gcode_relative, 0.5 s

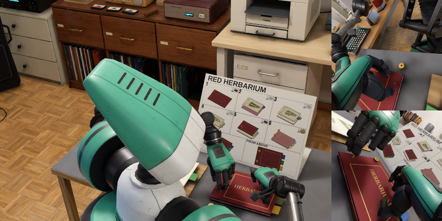R 503 100 27, 10 32 -94, 28 90 34, 30, tips 16 16 107, 16 78 108, 6 44 74, -10 40 66, -21 39 60. L 397 185 60, 0 -1 -100, 25 97 -1, 31, tips 15 -24 124, 24 -70 125, 6 -70 125, -10 -40 66, -22 -39 60. Base. Camera -330 -687 1131, 44 70 -56, 82 -57 -7

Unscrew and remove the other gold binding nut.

T1 G91 G1 X0.0 Y0.0 Z0.0 A0.0 B0.0 C0.0 S30.7
T2 G91 G1 X48.7 Y26.0 Z-2.2 A0.1 B0.3 C-36.3 S31.1
